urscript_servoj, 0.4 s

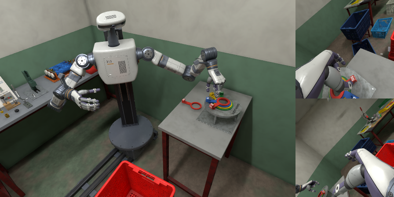R joints 36 41 -15 121 -99 45 -107, 523 -91 1113, -3 100 -7, 100 3 7, 96, tips 15 -12 123, 21 106 124, 4 106 125, -13 107 122, -28 104 102. L joints 25 58 23 103 54 -102 16, 487 540 997, 8 -10 -99, -95 -32 -4, 35, tips 15 -12 124, 15 -81 125, 6 -43 74, -10 -40 66, -21 -39 59. Torso joints 591. Base. Camera 1277 100 1653, -78 6 -62, 13 99 -7
servoj([0.6297, 0.7091, -0.2675, 2.1083, -1.7324, 0.7783, -1.8665]) # right
rq_move(0) # right
set_thumb([0.015, -0.012, 0.123]) # right
set_index([0.021, 0.106, 0.124]) # right
set_middle([0.004, 0.106, 0.125]) # right
set_ring([-0.013, 0.107, 0.122]) # right
set_little([-0.028, 0.104, 0.102]) # right
servoj([0.4397, 1.0093, 0.4033, 1.7911, 0.9422, -1.7756, 0.2858]) # left
rq_move(162) # left
set_thumb([0.015, -0.012, 0.124]) # left
set_index([0.015, -0.081, 0.125]) # left
set_middle([0.006, -0.043, 0.074]) # left
set_ring([-0.010, -0.040, 0.066]) # left
set_little([-0.021, -0.039, 0.059]) # left
set_torso([0.591])
set_base([0.000, 0.000, 0.0000])

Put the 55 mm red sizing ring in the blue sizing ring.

servoj([0.6281, 0.7091, -0.2675, 2.1069, -1.7311, 0.7775, -1.8695]) # right
servoj([0.1698, 1.1300, 0.7425, 1.7943, 1.1223, -1.8056, 0.2227]) # left
rq_move(161) # left
set_base([0.000, 0.000, 0.0001])
